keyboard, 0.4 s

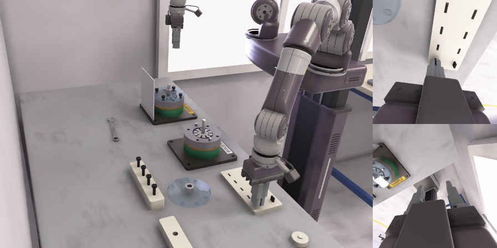R -18 473 1592, 0 100 0, -8 0 100, 56. L 222 643 796, 0 100 0, 92 0 40, 3. Base. Camera 1527, 3 47 88, 100 -6 0

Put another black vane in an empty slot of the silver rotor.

L> a6 r30 w15 q1 x3
